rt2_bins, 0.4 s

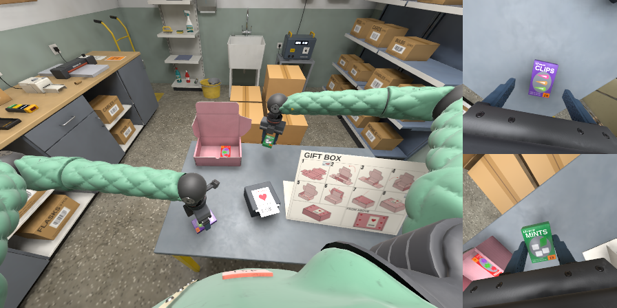R 686 -354 115, 0 0 -100, -62 -79 0, 49. L 398 36 61, 0 0 -100, -94 -33 -1, 95. Base. Head -13 47. Camera 140 -22 674, 66 -16 -74, -23 -97 0

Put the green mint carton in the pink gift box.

0 145 200 128 129 128 155 148 128 128 128 128 128 128 34 128 128 128 128 128
